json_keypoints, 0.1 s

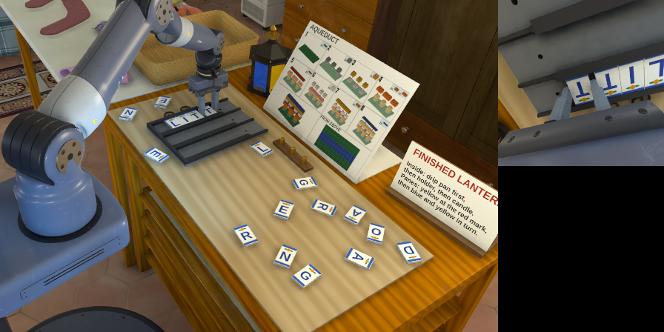R 633 211 31, 0 -1 -100, -99 10 0, 34. Base. Camera -203 -763 878, 56 53 -64, 72 -69 6
{"arm": {"points": [634.0, 211.7, 151.2, 660.6, 208.0, 31.1, 606.4, 213.6, 31.3]}, "base": [0.0, 0.0, 0.000]}

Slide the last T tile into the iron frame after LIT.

{"arm": {"points": [632.2, 212.4, 151.2, 665.9, 207.9, 31.0, 596.8, 215.0, 31.5]}}
